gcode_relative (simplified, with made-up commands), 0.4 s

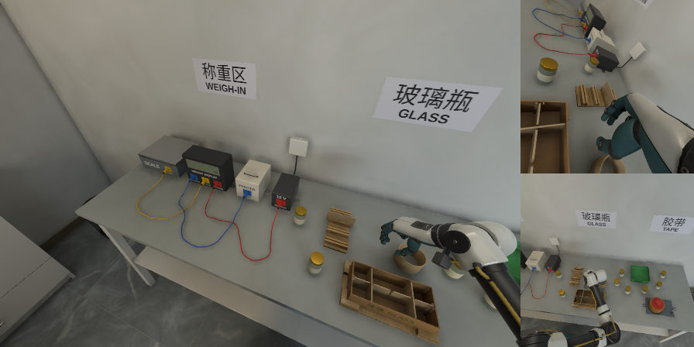R 462 -367 125, 7 5 -100, 82 57 9, 28, tips 15 25 124, 23 68 126, 7 68 125, -10 41 66, -21 38 59. Base. Camera 86 0 705, 76 6 -65, 7 -100 -1

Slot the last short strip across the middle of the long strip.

G91 G1 X83.4 Y37.8 Z0.3 A-0.2 B0.2 C-26.3 S28.4
